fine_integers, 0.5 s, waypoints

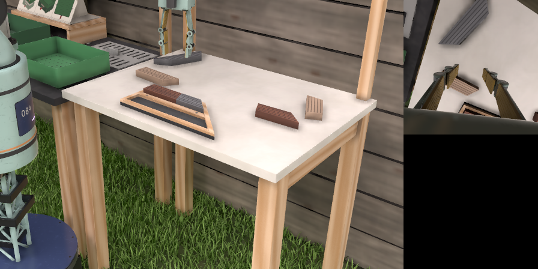R 558 436 99, 0 -2 -100, 97 -22 0, 80. Base. Camera 899 -1517 726, -11 89 -45, 99 13 2
55821,43552,9924,24441,19477,-205,8022,0,0,0

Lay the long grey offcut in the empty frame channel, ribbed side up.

55622,56743,7842,29249,11463,-30,8022,1,5,0
